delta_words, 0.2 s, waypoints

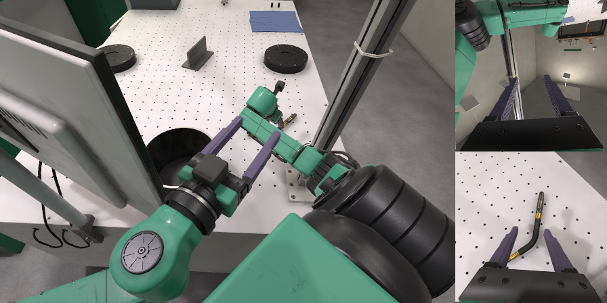R 170 591 611, 33 80 50, 76 9 -64, 56. L 43 267 251, 54 1 84, -84 4 54, 56. Camera 663, 0 79 62, 100 0 0

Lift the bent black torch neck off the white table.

R right 9 near 4 tipnear 4 cw 3 tipright 2 L left 3 away 14 tipnear 4 ccw 3 tipright 1
